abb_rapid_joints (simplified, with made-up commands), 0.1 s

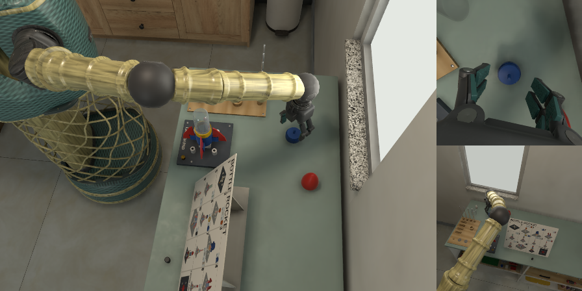R joints 119 36 29 72 -50 -61 -17, 890 -453 69, 0 0 -100, 48 -87 0, 82. Torso joints 595. Base. Camera 576 -1101 1236, 2 47 -88, 99 -16 -6
MoveAbsJ [118.6,36.5,28.8,72.1,-50.4,-61.0,-16.6], v10, fine, tool0;
g_MoveTo 81.8;
Set_torso [594.9];
Set_base [0.0,0.0,0.0];

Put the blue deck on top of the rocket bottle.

MoveAbsJ [117.2,36.2,28.6,71.7,-50.3,-59.8,-16.7], v100, fine, tool0;
Set_base [-0.1,0.0,0.0];
